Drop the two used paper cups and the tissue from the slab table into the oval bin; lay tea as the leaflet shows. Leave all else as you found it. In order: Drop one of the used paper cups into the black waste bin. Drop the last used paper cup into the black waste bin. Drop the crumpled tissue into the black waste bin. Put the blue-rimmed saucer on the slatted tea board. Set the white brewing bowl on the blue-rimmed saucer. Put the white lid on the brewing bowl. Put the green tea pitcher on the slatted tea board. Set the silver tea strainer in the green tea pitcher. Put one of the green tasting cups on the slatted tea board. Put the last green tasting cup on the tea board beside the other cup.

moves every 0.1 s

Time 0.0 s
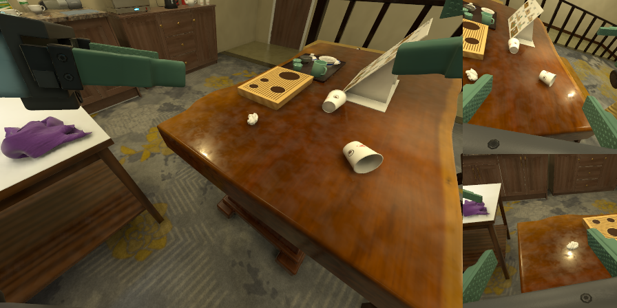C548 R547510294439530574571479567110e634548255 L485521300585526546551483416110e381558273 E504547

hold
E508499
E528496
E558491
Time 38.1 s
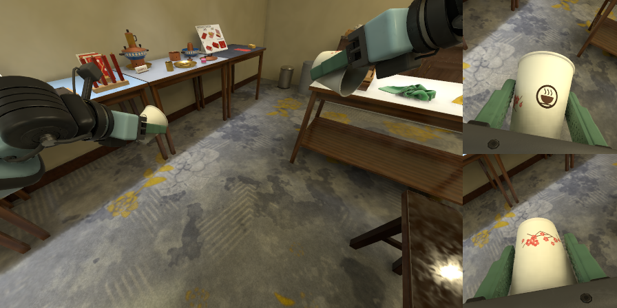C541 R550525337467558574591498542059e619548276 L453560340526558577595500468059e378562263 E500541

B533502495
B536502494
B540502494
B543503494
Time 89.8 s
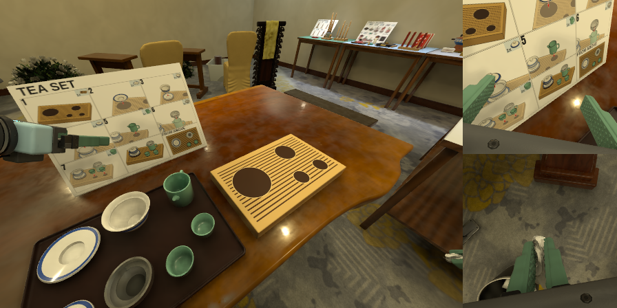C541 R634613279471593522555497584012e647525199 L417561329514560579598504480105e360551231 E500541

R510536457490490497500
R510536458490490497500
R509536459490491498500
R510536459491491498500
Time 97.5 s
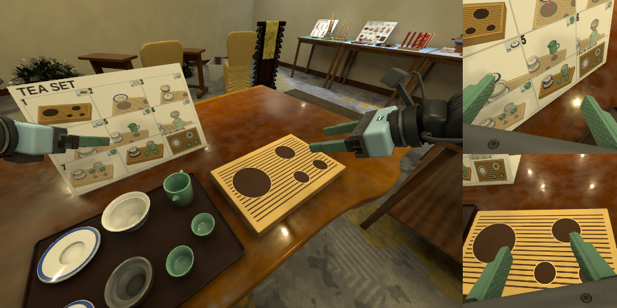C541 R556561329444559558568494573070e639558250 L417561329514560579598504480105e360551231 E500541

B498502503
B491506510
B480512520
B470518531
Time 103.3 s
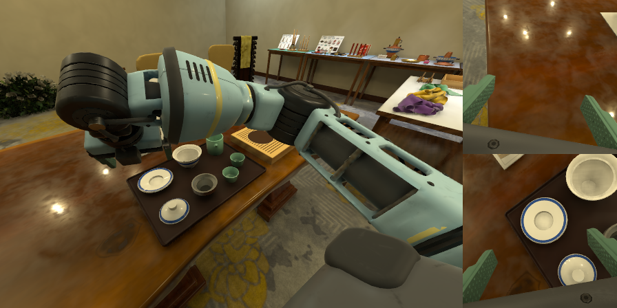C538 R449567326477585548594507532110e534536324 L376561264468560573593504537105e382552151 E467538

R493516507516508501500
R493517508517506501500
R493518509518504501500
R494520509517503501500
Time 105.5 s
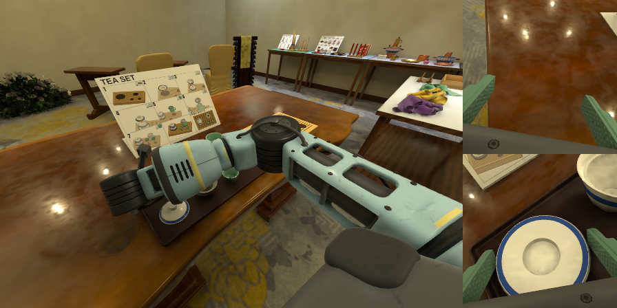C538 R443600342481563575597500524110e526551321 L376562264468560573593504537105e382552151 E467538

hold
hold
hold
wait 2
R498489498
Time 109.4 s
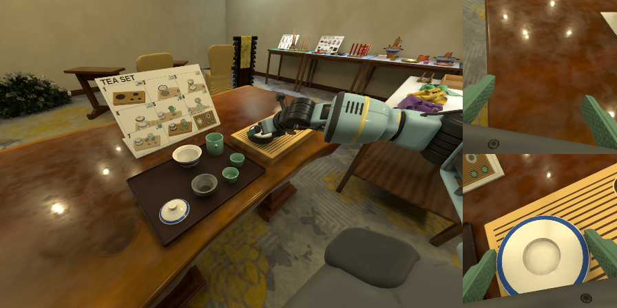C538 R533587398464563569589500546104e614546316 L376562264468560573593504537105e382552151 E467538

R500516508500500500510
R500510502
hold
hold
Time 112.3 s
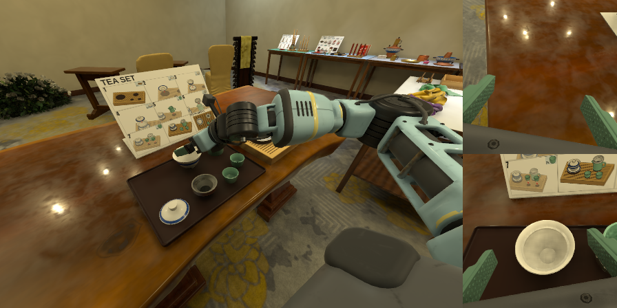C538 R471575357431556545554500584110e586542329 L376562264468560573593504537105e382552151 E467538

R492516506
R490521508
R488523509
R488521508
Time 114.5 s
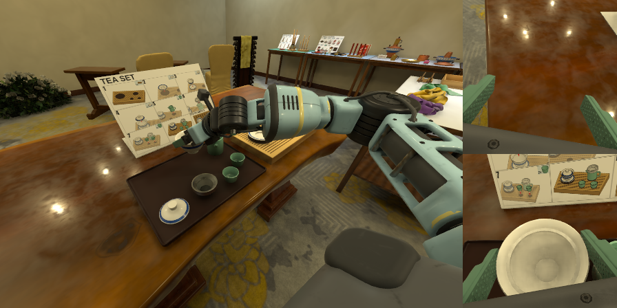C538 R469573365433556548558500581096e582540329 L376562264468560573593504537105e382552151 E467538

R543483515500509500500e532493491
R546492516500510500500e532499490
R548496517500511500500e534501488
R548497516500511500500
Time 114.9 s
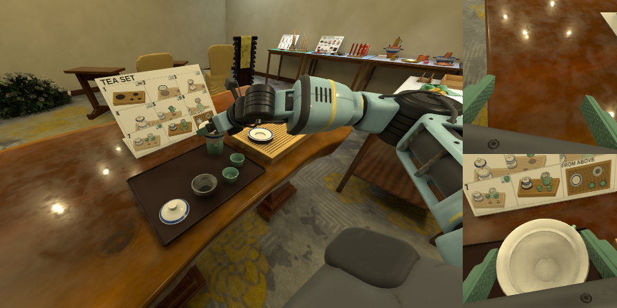C538 R489569373441556558570500572096e597540325 L376562264468560573593504537105e382552151 E467538

R549497516500511500500
R549498516500511500500
R548497516500511500500
R548498516500511500500
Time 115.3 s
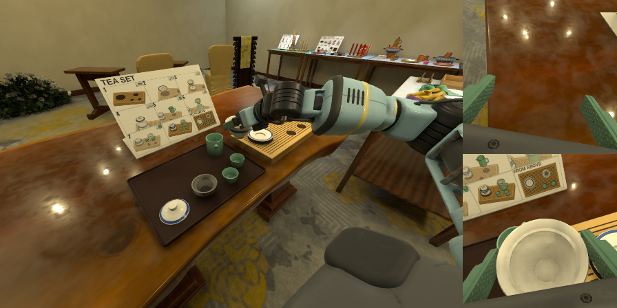C538 R511568380451556567581500559096e610542318 L376562264468560573593504537105e382552151 E467538

R548503516500510500500
R544509514500509500500
R535513511500507500500
R523513508500505500500
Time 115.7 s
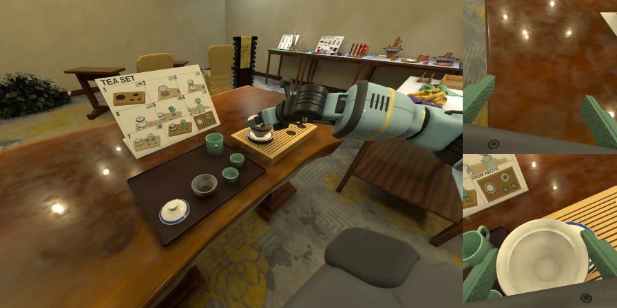C538 R530571386461556573588500548096e620545311 L376562264468560573593504537105e382552151 E467538

R512508504
hold
R500500500
hold
hold
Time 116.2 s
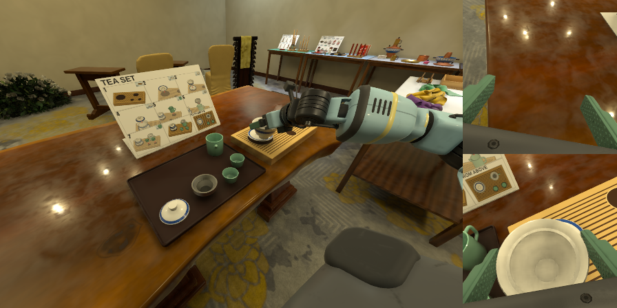C538 R533573387462556574589500546096e621545310 L376562264468560573593504537105e382552151 E467538

hold
R499500510
R499501520e492496507 Le500500501
R499503528
R499504529501500500500
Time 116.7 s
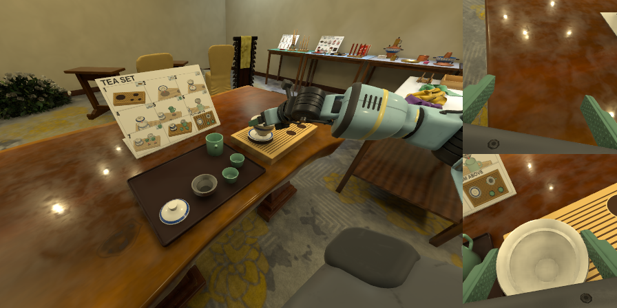C538 R532574395462556573589500546096e618544313 L376563265468560573593504537105e382552151 E467538

R500511521
R500515511
R500515504
R500512501500500500514
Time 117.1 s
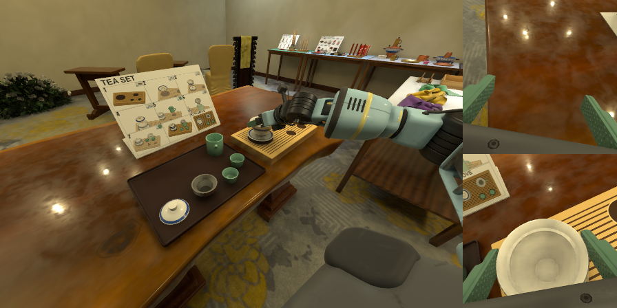C538 R532579401462556574589500546096e615546315 L376563265468560573593504537105e382552151 E467538

R500508499
hold
hold
hold
hold
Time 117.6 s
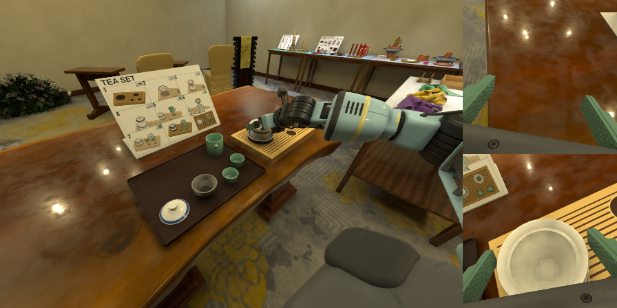C538 R532581401462556574589500546110e615546315 L376563265468560573593504537105e382552151 E467538

R504493494
R507484486
R509472481
R507466477500499500460
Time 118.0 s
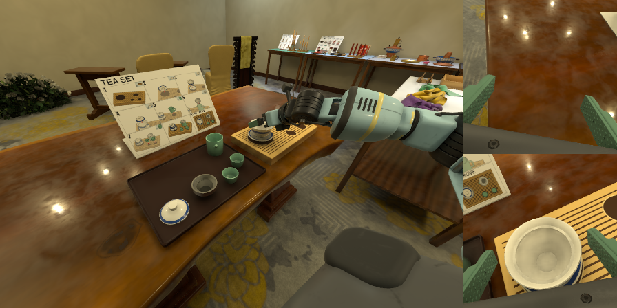C538 R535575396462556574589500546110e619545312 L376562265468560573593504537105e382552151 E467538

R495473469499495499460
R481485461499490499460
R471497458499488499460
R466505458499487498500e497497503 Le500500501
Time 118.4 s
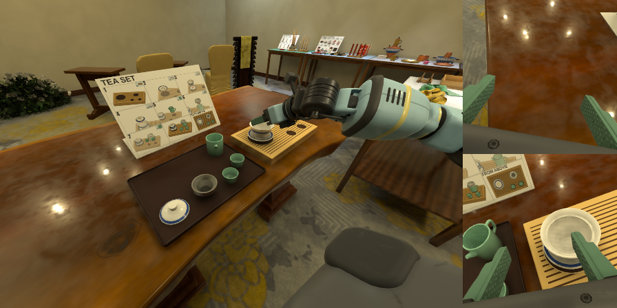C538 R528567379454557568583499556067e622544309 L376563265468560573593504537105e382552151 E467538

R464507458499486498500e494497506
R464507457498486499500e493498507
R466508458498486499500e490498508
R465507458499486499500e488498510
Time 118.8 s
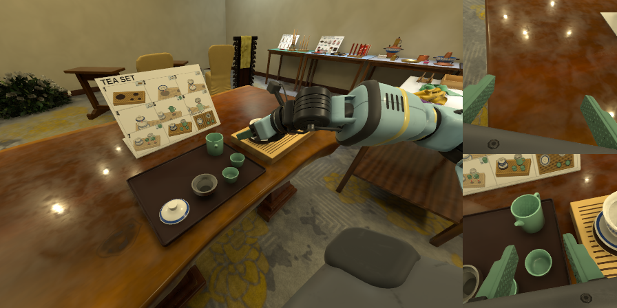C538 R513570361442559556569498572056e619543312 L376562264468560573593504537105e382552152 E467538

R465509457499486498500e483497513
R465508457498486498500e480495514
R466507457498486499500
R467508457499486499500
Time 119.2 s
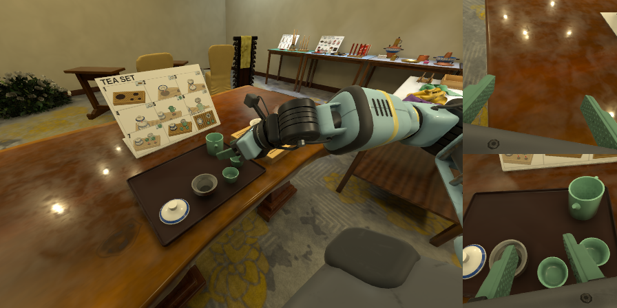C538 R497573341433562542552499585056e611541318 L376562264468560573593504537105e382552152 E467538

R467508457499486498500
R466507457499486498500e467495516
R466507458498487499500e465494515
R468507458498487499500
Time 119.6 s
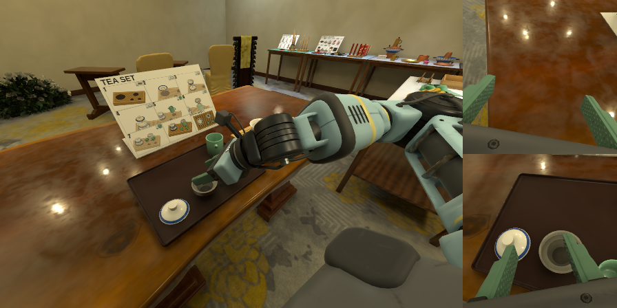C538 R482576323428564526534499594056e597540325 L376562264468560573593504537105e382552152 E467538

R474507465499489499500
R481504475499492499500
R490502487
R497500496500498500500
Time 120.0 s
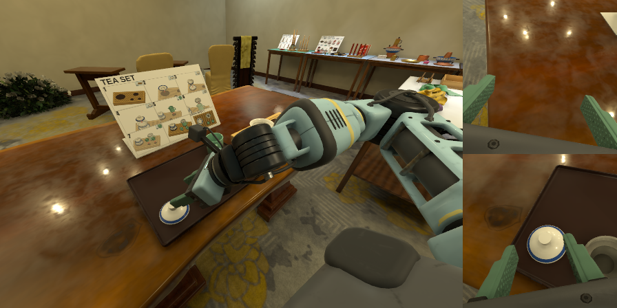C538 R474578311426566516522500598056e586540328 L376562264468560573593504537105e382552152 E467538

hold
hold
hold
hold
R495509502
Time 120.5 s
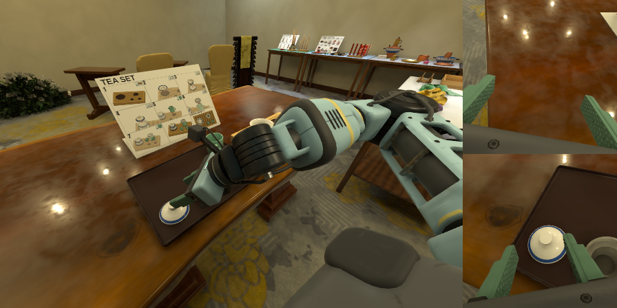C538 R473579311426565516521500598056e586540328 L376562264468560573593504537105e382552152 E467538

R490518504e490506503
R486524506
R484526506
R484524505
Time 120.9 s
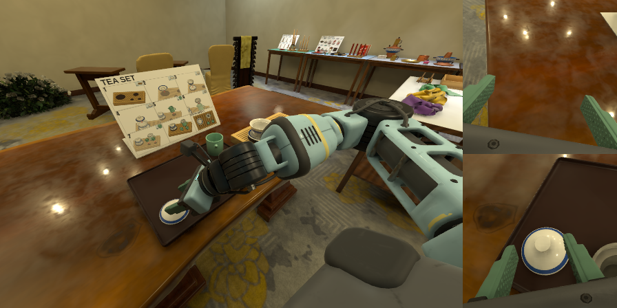C538 R467589313426566516521500598056e581545330 L376562264468560573593504537105e382552151 E467538

R486519504
R489515503
R491511502
R495506502
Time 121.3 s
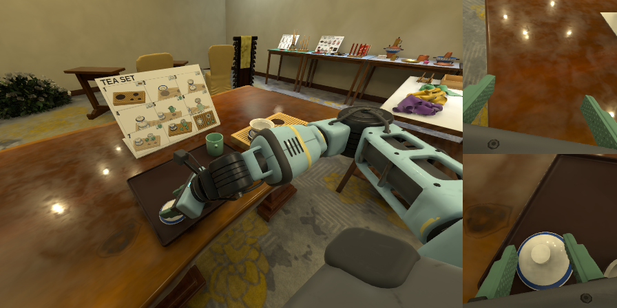C538 R462595315426566516521500598056e575550331 L376562264468560573593504537105e382552151 E467538

hold
hold
R500500500500500500460
R500500500500500500460
R500500500500500500460
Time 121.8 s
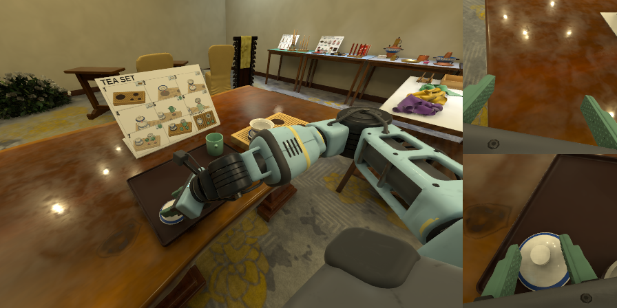C538 R462595315426566516521500598041e575550331 L376562264468560573593504537105e382552151 E467538

R500500500500500500467
hold
hold
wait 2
R501489500e500490500
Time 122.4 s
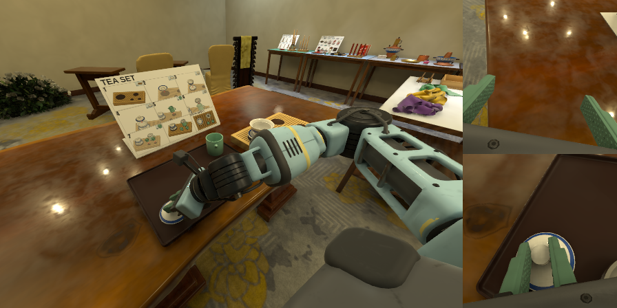C538 R462595315426566516521500598022e575550331 L376562264468560573593504537105e382552151 E467538

R502477502500501500500e503482500
R509467509500503500500e511479498
R517464518500506500500e520480496
R525472526500508500500e529485494
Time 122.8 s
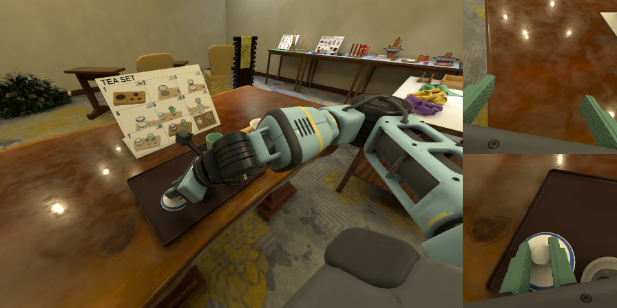C538 R466583319427566519526500597022e580542330 L376562264468560573593504537105e382552152 E467538

R531479533500510500500e535491492
R535485536500511500500e536496490 Le500499499
R535487536500511500500e534497488
R535487537500512500500 Le500499499
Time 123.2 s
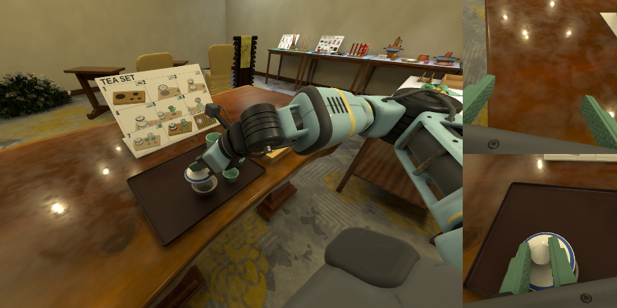C538 R481575334431565531541500591022e595539325 L376562265468560573593504537105e382552151 E467538

R536490537500512500500e530500487
R536489537500512500500
R535486537500511500500
R536488537500512500500
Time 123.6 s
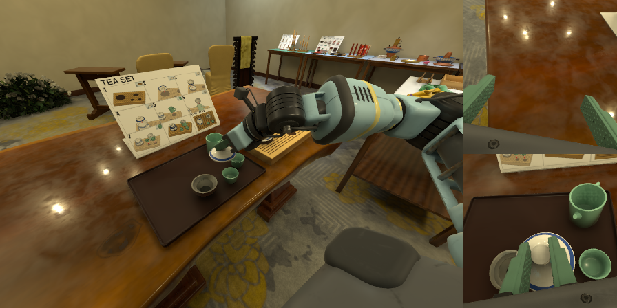C538 R497570350437566542556500583022e607540320 L376562265468560573593504537105e382552151 E467538

R536488537501512500500
R536488536500512500500
R537488536500512500500
R537488536500511500500e512498491 Le500500501
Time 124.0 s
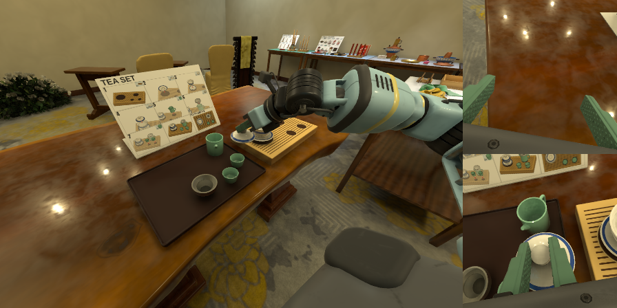C538 R513565367446565553570501571022e615541315 L376562264468560573593504537105e382552151 E467538

R536490536500511499500e510497491
R536497536500511500500
R534505534501510500500
R528509528501508500500
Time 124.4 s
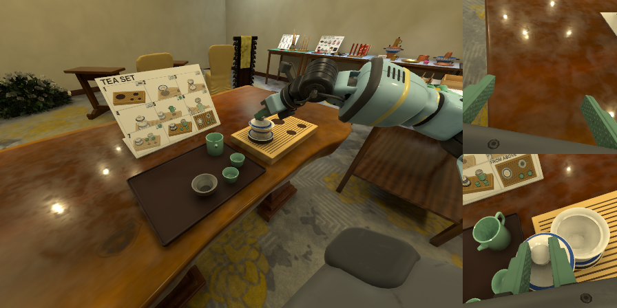C538 R529563382455565561581500559022e619541311 L376562264468560573593504537105e382552151 E467538

R520511519500506500500
R510507510
hold
hold
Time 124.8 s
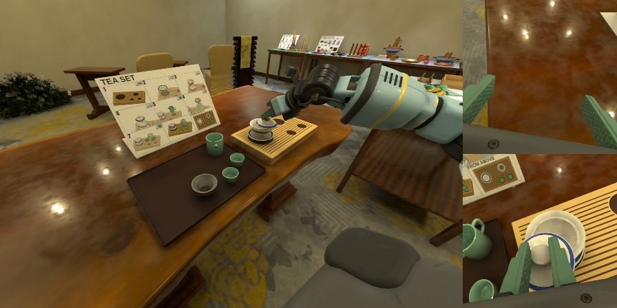C538 R534566388458565563584500555022e620542311 L376562264468560573593504537105e382552151 E467538

hold
hold
R499500509
R497501518
R496505524
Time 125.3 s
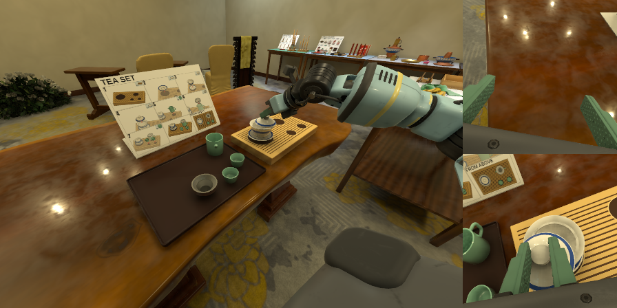C538 R534566392458566563584500555022e618542313 L376562264468560573593504537105e382552151 E467538

R496507525
R498511518501500499500
R499514509
R500515502
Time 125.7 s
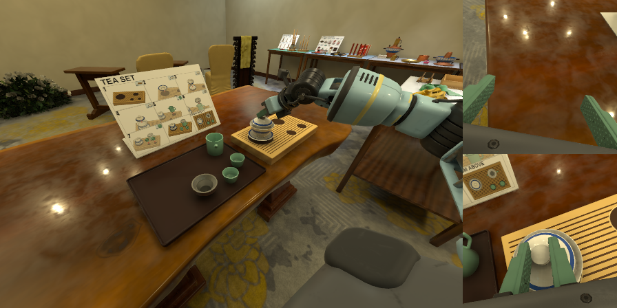C538 R532571399459566563584499555022e614542316 L376562264468560573593504537105e382552151 E467538

R500512500500500501522
R501507500e501498500
R500502500
hold
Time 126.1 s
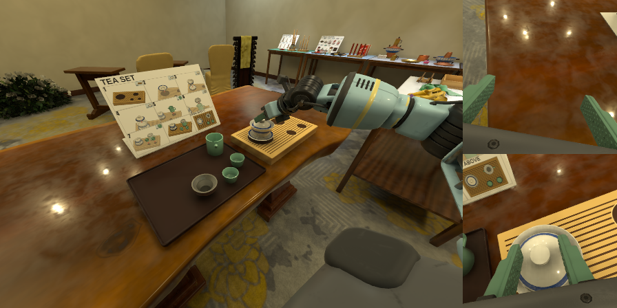C538 R532574399458565563584500555044e614542315 L376562264468560573593504537105e382552151 E467538

hold
hold
R504492494
R508482488
R510470484
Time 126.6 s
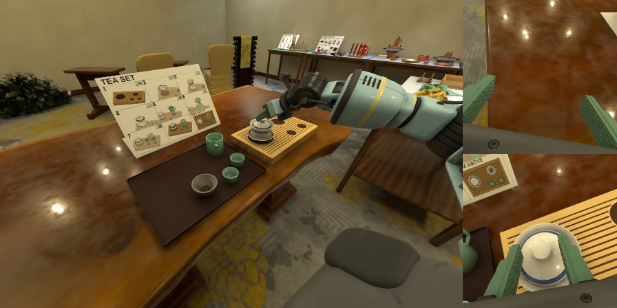C538 R534571397458565563584500555044e616542314 L376562264468560573593504537105e382552151 E467538

R507464482500500500540
R489476481500499500540
R467495482501498500540
R454509486501497500530
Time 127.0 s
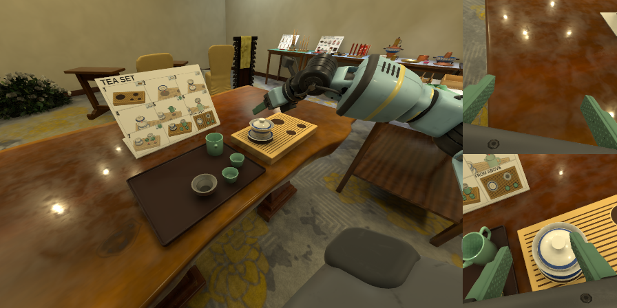C538 R529561389457564563583500556078e616540314 L376562264468560573593504537105e381552151 E467538

R452517488501497501500e476497517
R452519488502497501500e473497517
R451519488502497501500e470499517
R451520488501497501500e470502516
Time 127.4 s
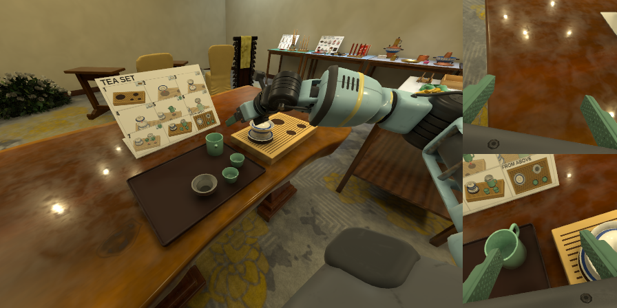C538 R507569383454563563580499560094e604539321 L376562264468560573593504537105e382552151 E467538

R453519489501497502500e468503515
R461516491501497501500
R472511493501498501500
R485505496
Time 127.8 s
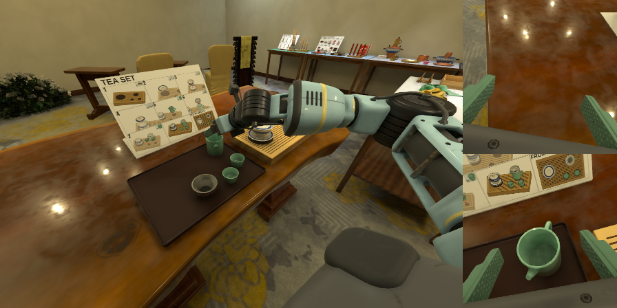C538 R490576379450561562578500563094e592541327 L376562264468560573593504537105e382552151 E467538

hold
hold
hold
R502509500
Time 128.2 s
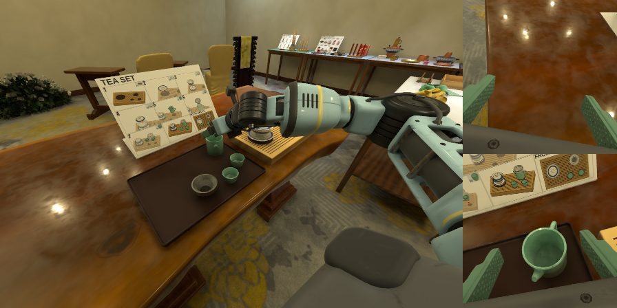C538 R489577379450561562578500563094e591541327 L376562264468560573593504537105e382552151 E467538

R502518500501499500500
R498524505
R494526509e492508503
R491523510
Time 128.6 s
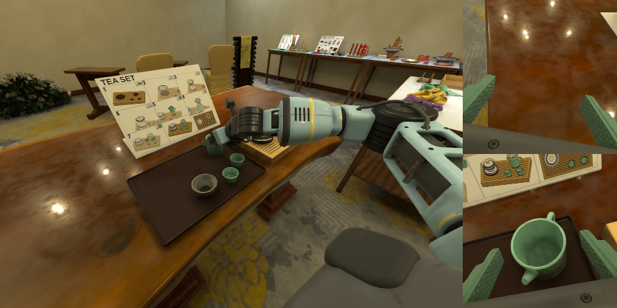C538 R488587381450561562577500564094e590545327 L376562264468560573593504537105e382552151 E467538

R491518510
R493513509
R494510507
R497505504
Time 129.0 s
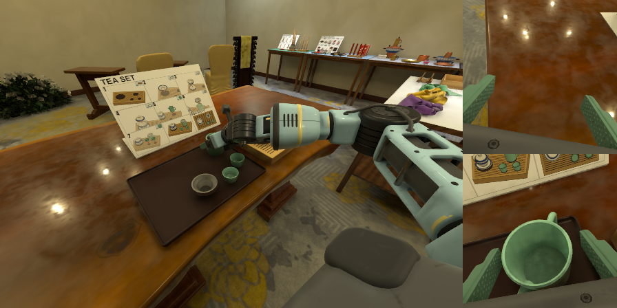C538 R485593385450560562577500564094e585548329 L376562264468560573593504537105e382552151 E467538

R499502501
R500500500
R500500500500500500460
R500500500500500500460
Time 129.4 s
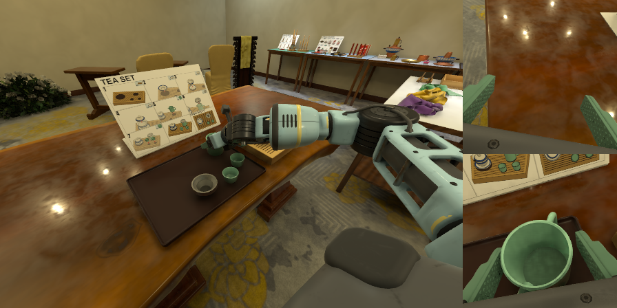C538 R485593385449560562577500564077e585548329 L376562264468560573593504537105e382552151 E467538

R500500500500500500462
hold
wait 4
R500488500
R502475501500501500500
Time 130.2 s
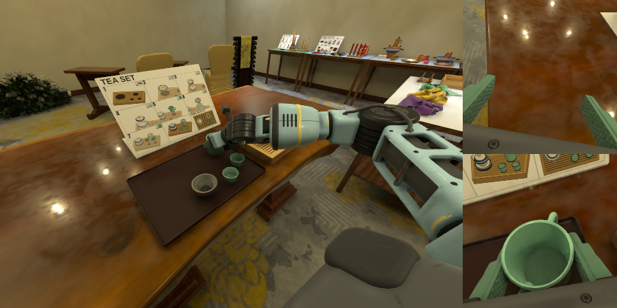C538 R485591385450560562577500564065e585547329 L376562264468560573593504537105e382552151 E467538

R506463504500503500500e502481499
R512458508500506500500
R521459515500510500500
R530467521500514500500
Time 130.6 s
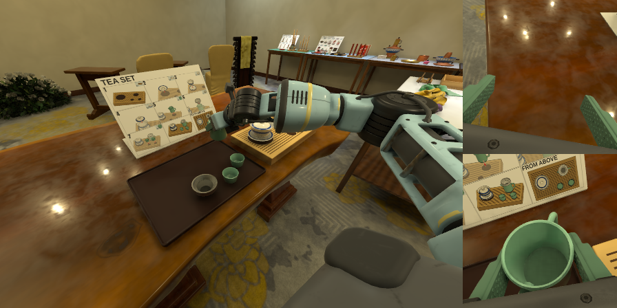C538 R490575389455561566583500556065e587540328 L376562264468560573593504537105e382552151 E467538

R535475525500517500500
R537483526500518500500e505492498
R538486526500518500500e504493498
R539486526500518500500e504495498
